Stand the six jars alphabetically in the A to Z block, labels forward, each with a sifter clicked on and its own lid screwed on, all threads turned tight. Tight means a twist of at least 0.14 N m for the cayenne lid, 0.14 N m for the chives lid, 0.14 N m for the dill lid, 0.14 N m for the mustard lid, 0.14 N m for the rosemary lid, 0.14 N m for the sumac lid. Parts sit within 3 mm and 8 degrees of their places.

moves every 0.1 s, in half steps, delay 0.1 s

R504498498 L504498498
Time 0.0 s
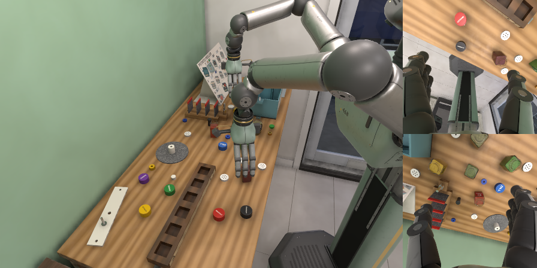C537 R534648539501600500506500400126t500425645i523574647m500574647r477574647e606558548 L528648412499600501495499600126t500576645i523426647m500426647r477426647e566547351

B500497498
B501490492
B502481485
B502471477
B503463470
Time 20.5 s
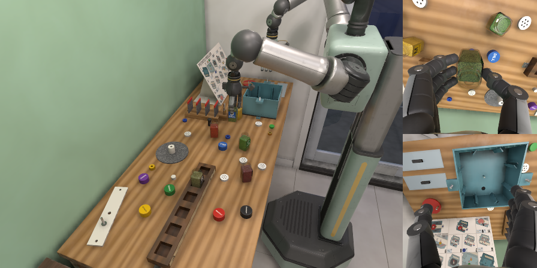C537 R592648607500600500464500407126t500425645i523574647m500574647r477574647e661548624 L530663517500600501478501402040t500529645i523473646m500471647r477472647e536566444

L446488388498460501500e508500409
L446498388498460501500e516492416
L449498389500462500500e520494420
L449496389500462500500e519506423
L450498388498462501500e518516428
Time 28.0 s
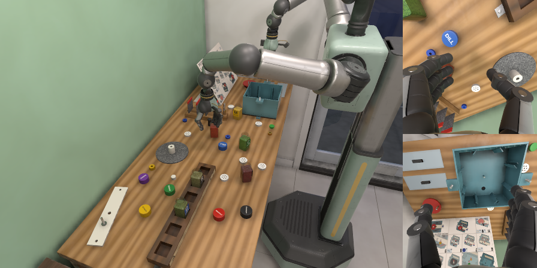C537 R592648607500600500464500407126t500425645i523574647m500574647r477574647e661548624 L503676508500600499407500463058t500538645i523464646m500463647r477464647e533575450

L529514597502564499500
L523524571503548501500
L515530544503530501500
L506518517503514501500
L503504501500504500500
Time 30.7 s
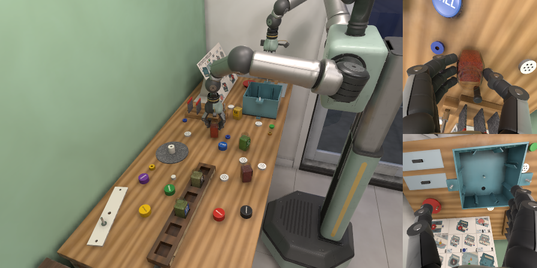C537 R592648607500600500464500407126t500425645i523574647m500574647r477574647e661548624 L508696529500600500400500505043t500531645i523471647m500471647r477471647e534586469

Lt500489497i500504499m500506498r500504499
L501496497
L501480497t500490498i500505499m500508499r500505499
L501464497
L504456498
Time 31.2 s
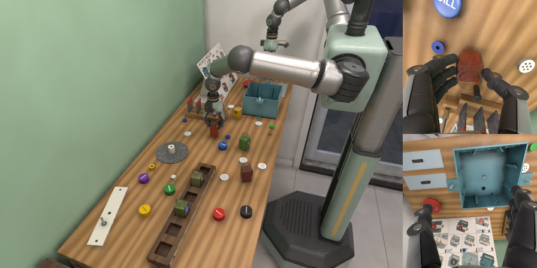C537 R592648607500600500464500407126t500425645i523574647m500574647r477574647e661548624 L508693529500600500400500505041t500529644i523472646m500471647r477472646e534585468

L504460498
L501472497
hold
hold
hold
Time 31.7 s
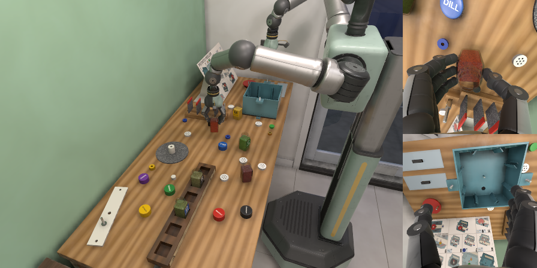C537 R592648607500600500464500407126t500425645i523574647m500574647r477574647e661548624 L508687529500600500400500505040t500529645i523472646m500471647r477472646e535581467

B500504500
B500514500
L502498495502500499500 B500529500
B500542500
B500552500
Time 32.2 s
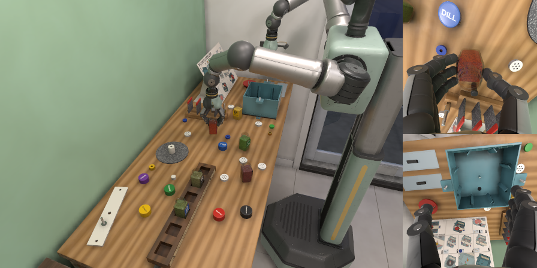C537 R590648601500600499464499407126t500425645i523574647m500574647r477574647e658548618 L506687522500600500400500505040t500529645i523472646m500471647r477472646e532581461

B500558500
B500557500
B500551500
B500543500
B500531500
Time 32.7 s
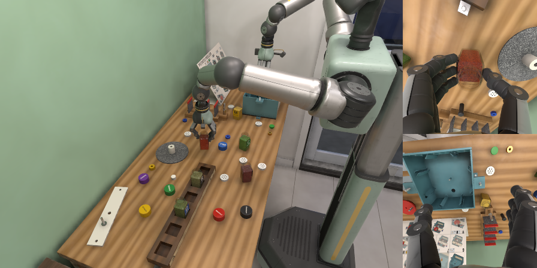C537 R577648569500600500464500407126t500425645i523574647m500574647r477574647e646548587 L493687491500600501400500505040t500529645i523472646m500471647r477472646e520581429

B500517500
hold
hold
hold
hold
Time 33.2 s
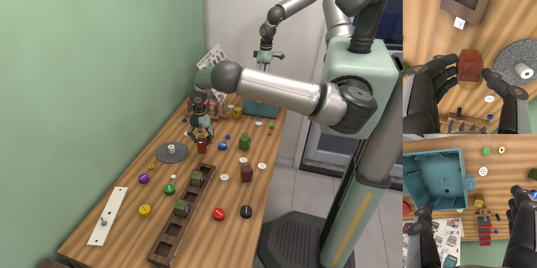C537 R576648566500600500464500407126t500425645i523574647m500574647r477574647e645548583 L492687488500600500400500505040t500529645i523472646m500471647r477472646e518581426

hold
hold
L496480479 B500500500
L493458463500502500500
L485426434500506500500
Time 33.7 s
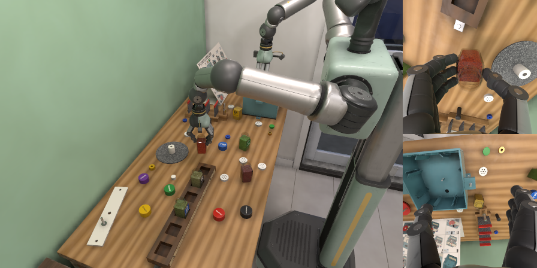C537 R576648566500600500464500407126t500425645i523574647m500574647r477574647e645548583 L491683484500600500400500506040t500529645i523472646m500471647r477472646e518578421

L477404402500508500500
L471402380500508500500
L470420374500508500500e518448403
L471450376499508498500e519466412
L471480380499508498500e511498416
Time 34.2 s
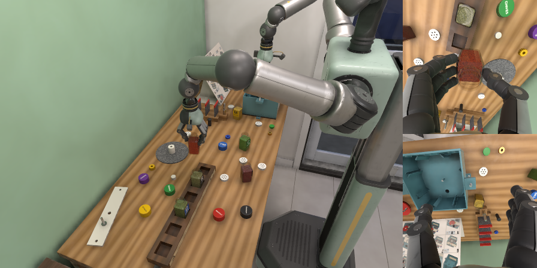C537 R576648565500600500464500407126t500425645i523574647m500574647r477574647e645548583 L483662454500600501401500513040t500529645i523472646m500471647r477472646e522563394

L469494381499508498500e509518415
L469498381500508500500e513514424
L471498380498508501500
L471496380498508501500
L470496378500508500500
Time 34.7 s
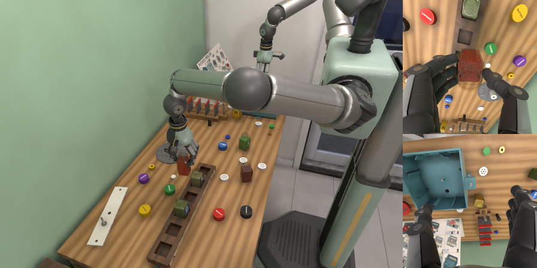C537 R576648566500600500464500407126t500425645i523574647m500574647r477574647e645548583 L474661421500600500402500521040t500529645i523472646m500471647r477472646e526566372

L470498378500508500500
L470500378498510501500e516522452
L471506380498510501500
L471530380500508500500
L471554385500508500500e501552470
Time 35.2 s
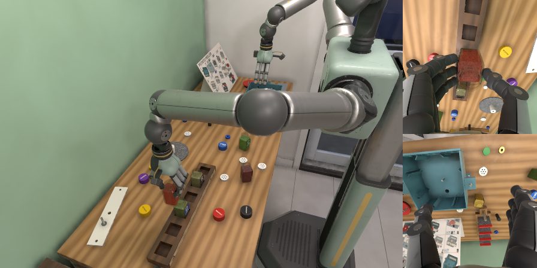C537 R576648566500600500464500407126t500425645i523574647m500574647r477574647e645548583 L466664388501600501404500529040t500529645i523472646m500471647r477472646e531572358

L472582386498508501500e491574478
L474594395498508501500e489574488
L482574424501506502500e489560496
L492546453e493542499
L497518481499502503500
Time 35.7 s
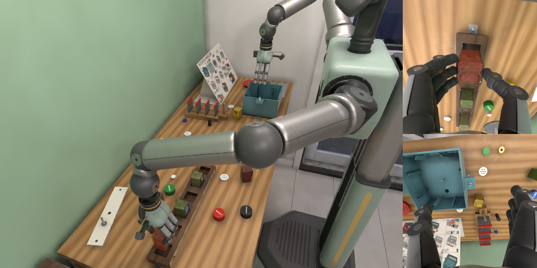C537 R576648565500600500464500407126t500425645i523574647m500574647r477574647e645548583 L459685363501600501406500535040t500529645i523472646m500471647r477472646e529589354

hold
L504496504
hold
hold
hold
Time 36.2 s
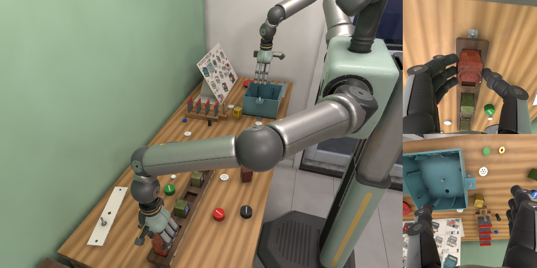C537 R576648566500600500464500407126t500425645i523574647m500574647r477574647e645548583 L459686362500600501406500535040t500529645i523472646m500471647r477472646e529590354

hold
L502496504
L503494505
L504496504
hold
hold
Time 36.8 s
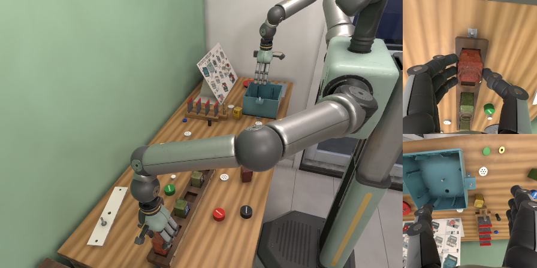C537 R576648566500600500464500407126t500425645i523574647m500574647r477574647e645548583 L459685363500600501406500535040t500529645i523472646m500471647r477472646e529590354

L503496501
L504498503
L502502504500502500500
L503504505
L503504505500502500500
L502502504
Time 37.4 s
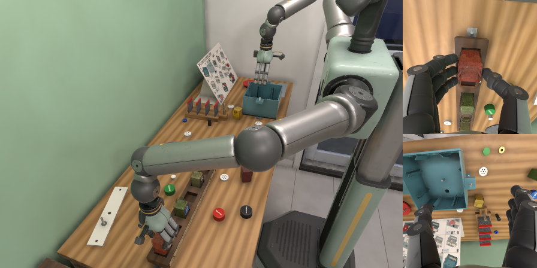C537 R576648566500600500464500407126t500425645i523574647m500574647r477574647e645548583 L459687364500600501407500536040t500529645i523472646m500471647r477472646e529590355

L503502501
L503504501
L503506501
L503508501
L503508501
